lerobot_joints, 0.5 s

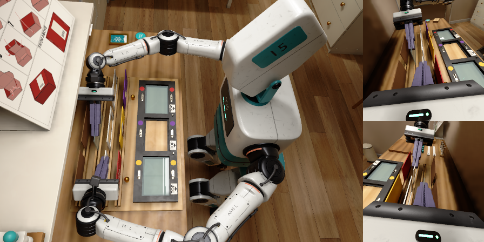R joints 84 17 -75 51 -52 67 -66, 612 50 106, -1 85 -53, 100 1 0, 2. L joints 101 46 -110 66 -19 71 -87, 566 159 106, 0 -85 -53, -100 -1 0, 2. Torso joints 215. Base. Camera 400 493 1018, -10 -48 -87, -99 3 10
{"right_j1.pos": 84.1, "right_j2.pos": 16.8, "right_j3.pos": -75.0, "right_j4.pos": 50.7, "right_j5.pos": -51.7, "right_j6.pos": 67.4, "right_j7.pos": -65.7, "right_grip.pos": 1, "left_j1.pos": 101.3, "left_j2.pos": 45.9, "left_j3.pos": -110.0, "left_j4.pos": 66.0, "left_j5.pos": -19.3, "left_j6.pos": 70.6, "left_j7.pos": -86.6, "left_grip.pos": 1, "t1.pos": 215.5, "forward.pos": 0.0, "left.pos": 0.0, "turn_left.pos": 0.0}

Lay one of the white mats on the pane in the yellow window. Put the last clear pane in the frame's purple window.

{"right_j1.pos": 86.8, "right_j2.pos": 18.4, "right_j3.pos": -74.5, "right_j4.pos": 54.4, "right_j5.pos": -52.3, "right_j6.pos": 66.9, "right_j7.pos": -63.0, "right_grip.pos": 0, "left_j1.pos": 105.0, "left_j2.pos": 47.7, "left_j3.pos": -108.9, "left_j4.pos": 69.0, "left_j5.pos": -20.6, "left_j6.pos": 70.5, "left_j7.pos": -83.9, "left_grip.pos": 0, "t1.pos": 215.5, "forward.pos": 0.0, "left.pos": 0.0, "turn_left.pos": 0.0}
